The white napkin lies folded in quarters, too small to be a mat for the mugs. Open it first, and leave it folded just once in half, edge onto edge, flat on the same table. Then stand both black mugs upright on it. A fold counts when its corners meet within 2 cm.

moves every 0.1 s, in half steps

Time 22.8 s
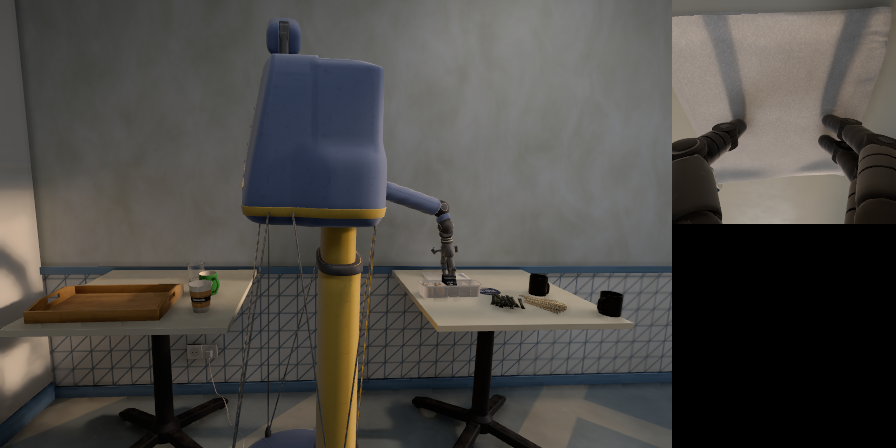C509 R651637725514599501509498600098t500439677i515559678m485559678e537518710

R445508494503542518500
R449510494505544518500
R453510491505544516500t500501500i500500501
R455508491505544514500
R457508491505544510500e492504503
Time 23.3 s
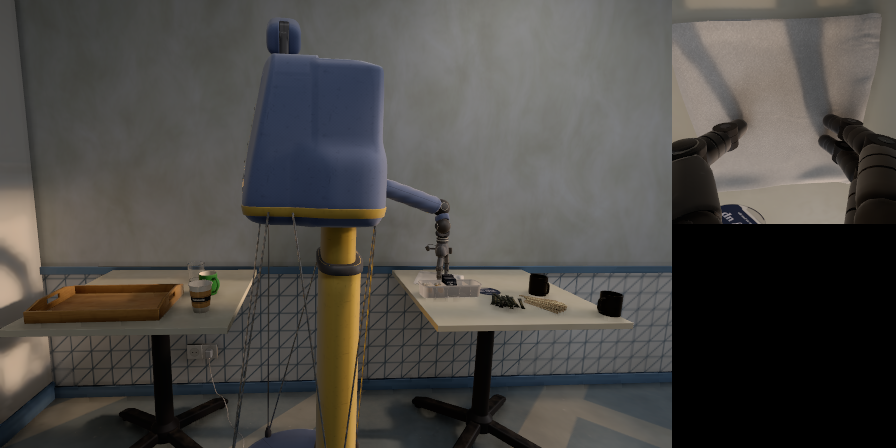C509 R640638724502600500546499589097t500440676i515561678m485559678e537514712

R459508491504544504500
R461508493502544502500i500498500
R464508495502544502500i500497500
R470508494502544500500t500499500
R474508496500544500500
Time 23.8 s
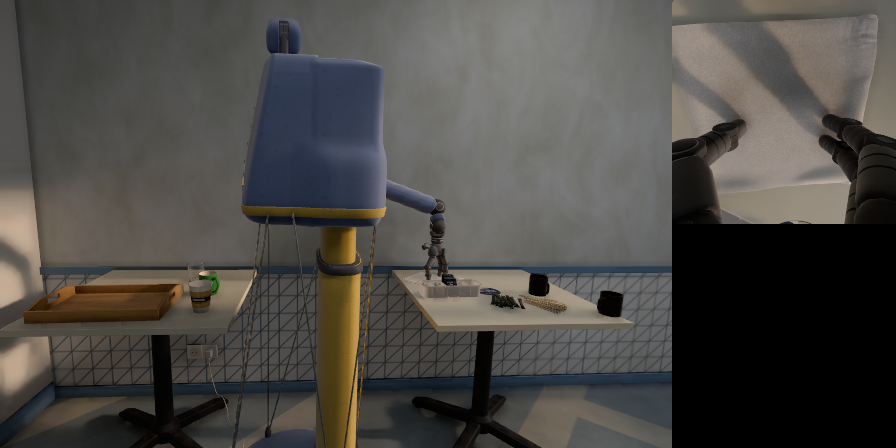C509 R632638723501600500577499564098t500440676i515560678m485559678e530513719

R480508495500544500500
R486508495502544500500
R490508497502544500500t500500501
R494508496500544500500t500500501
R496508498500544500500
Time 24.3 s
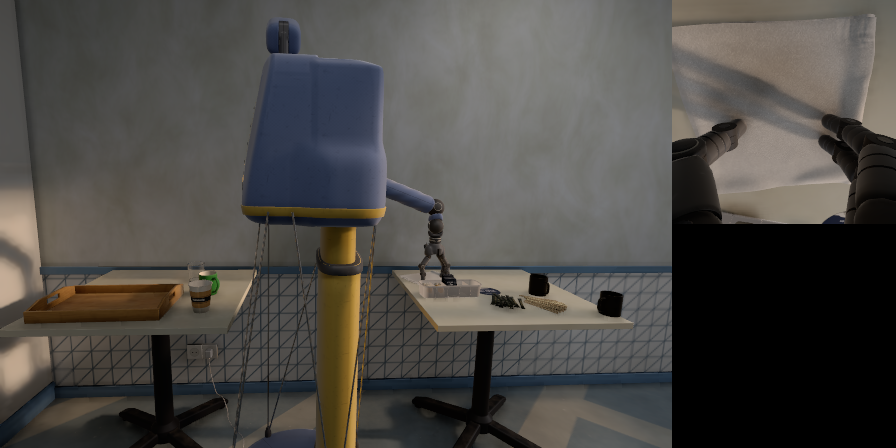C509 R630638723501600500596499529098t500439676i515559678m485559678e529510721

R496508498502544500500e504504496
R496508498502544500500
R496508496500542498500
R496508496500528498500
Rt500501501
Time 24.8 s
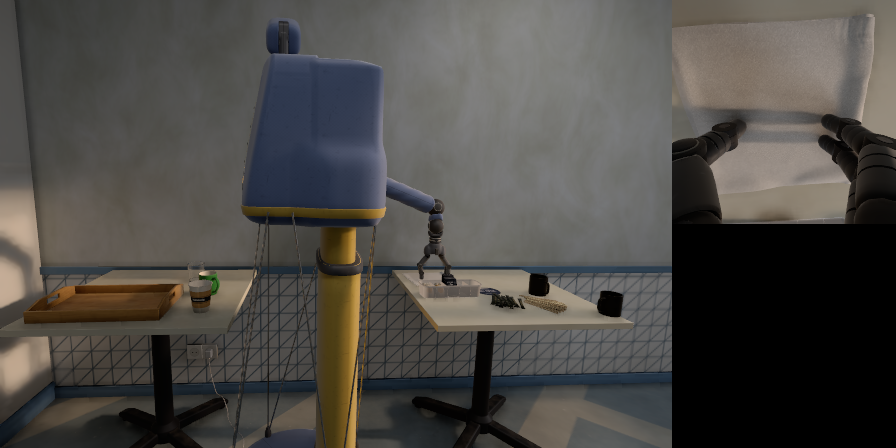C509 R630638723501600500600499499098t500438677i515558678m485559678e530508722

Rm500500501
Rt500502501
R496506498i500500501
R496496498
R494484496500500498500t500505500i500496500m500496500
R491480489500490498500t500512499i500489499m500489499
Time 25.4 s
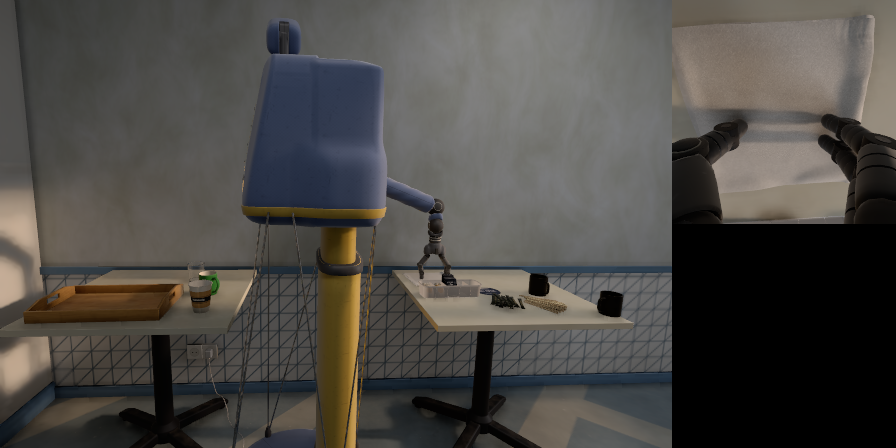C509 R630637723501600500600499499095t500440677i515558679m485558679e529508723

R486480479500478498500
R482482469500470498500i500488500m500488500
R478482467500464500500t500510500i500488500m500488500
R476484466500460500500t500511500i500488500m500488500
R475486462500458500500t500512500i500488500m500488500
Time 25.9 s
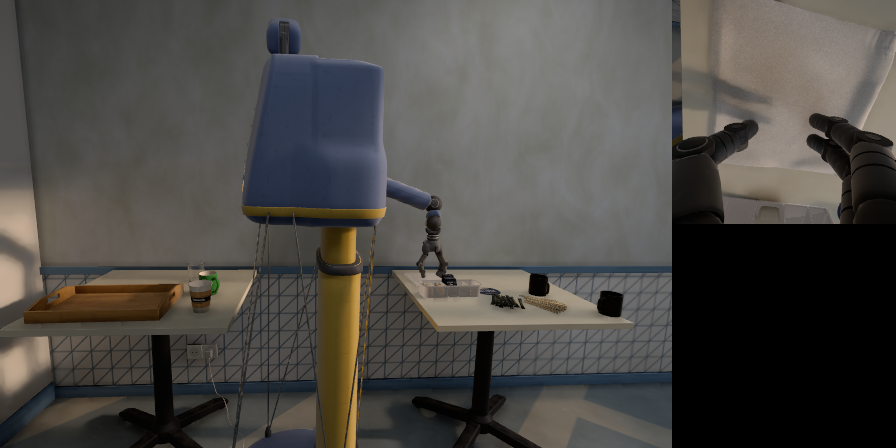C509 R625632716502600501596498527061t500457677i515540678m485541678e523508727

R475486458500456498500t500512500i500488500m500488500
R475488458500452498500t500504500i500499500m500499500e478518506
R473492458500450500500t500512497i500491498m500491498e480520501
R473494456500452500500t500503500i500497500m500497500e484518499
R475496458500454500500t500504500i500496500m500496500e486516499
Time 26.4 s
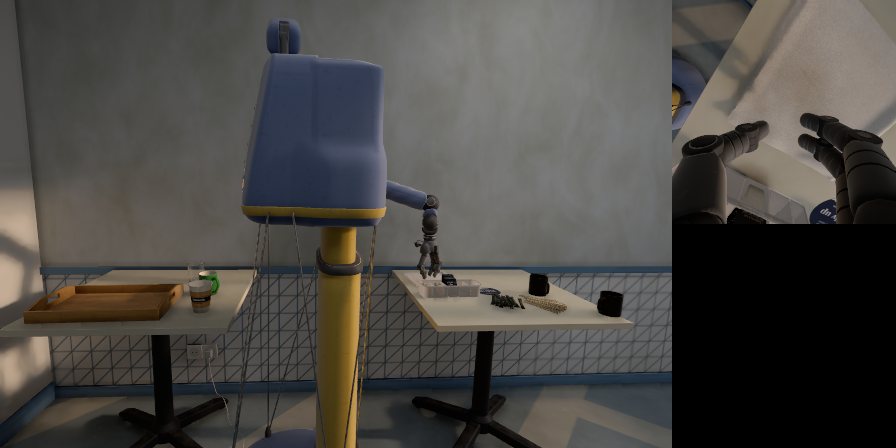C509 R619630705503600503575496566035t500471675i515528677m485529677e516511730

R475500460500456500500t500506499i500496499m500496499
R477502464500458498500t500519494i500486496m500486496
R478504465500462498500t500503500i500497500m500497500
R480502471500468500500t500494503i500503502m500503502
R484500475500474500500t500489504
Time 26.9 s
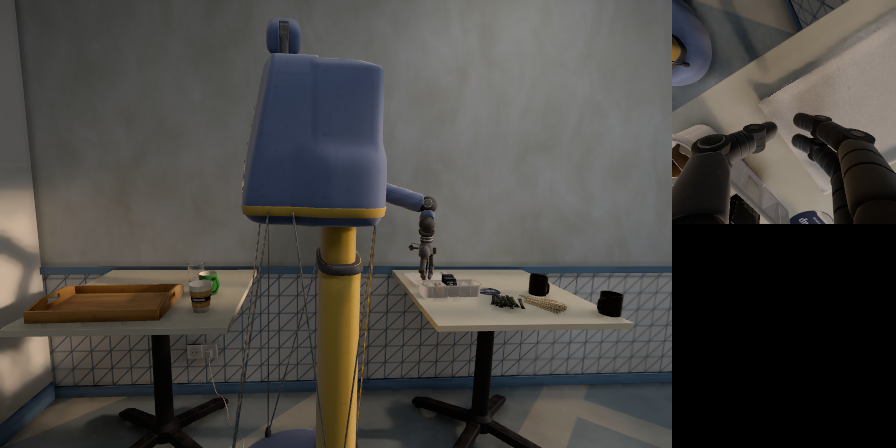C509 R613631697502600504546495589023t500477675i515523677m485523677e513515730

R491500485500484500500i500505501
hold
Rt500499500
hold
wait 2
R496496498
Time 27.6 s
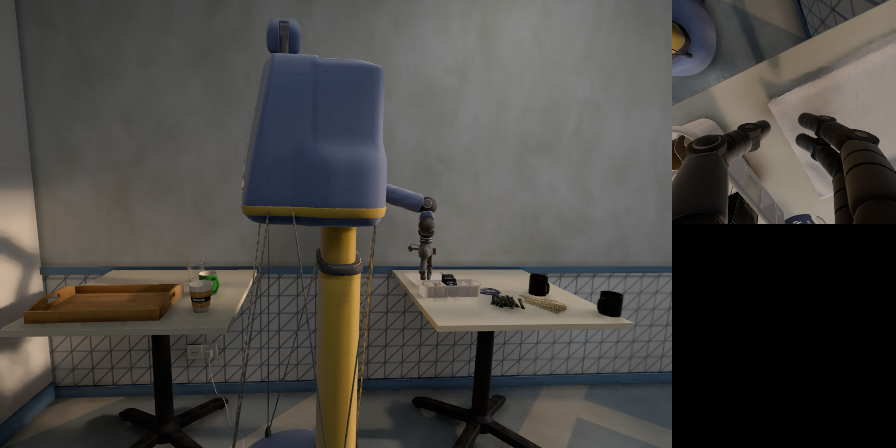C509 R612632695502600504540495592034t500471677i515528678m485527678e513516729

hold
hold
hold
R495514510
R494530523
R495528518
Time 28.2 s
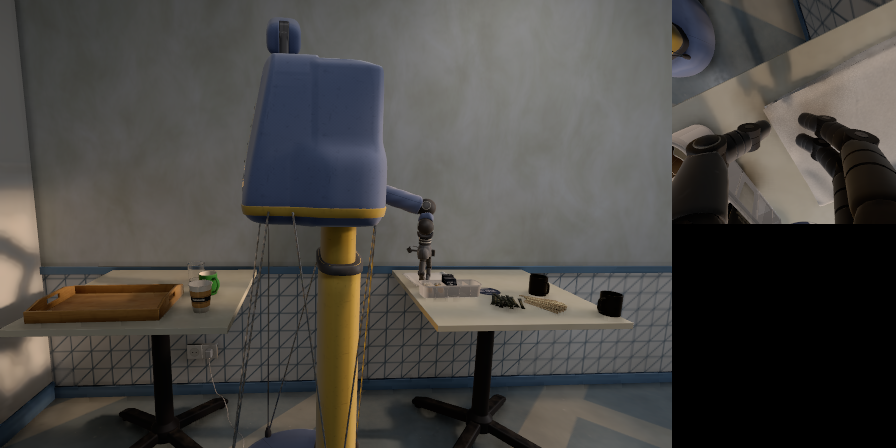C509 R611635698502600504540495592034t500471677i515528678m485527678e512516730

R498514504
R500504498
hold
Rt500504500i500495500m500495500
hold
